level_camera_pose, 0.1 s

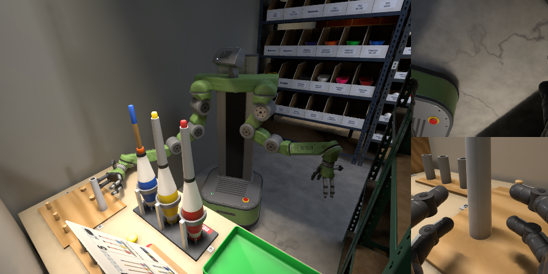R -520 660 774, -7 0 -100, -100 0 7, 58, tips 18 -37 146, 18 37 146, -18 37 146, -18 -36 146. L 635 827 932, 0 100 0, 1 0 -100, 126, tips 18 74 147, 18 -74 147, -18 -74 147, -18 74 147. Base. Camera 1341, -2 45 89, 100 5 0
R370665444493500400400500507058t500500500i500500500m500500500r500500500 L659707483500600500501500400126t500500500i500500500m500500500r500500500 B500500500

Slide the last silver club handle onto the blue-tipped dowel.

R370665438493500400400500507047t500505500i500495499m500495500r500505500
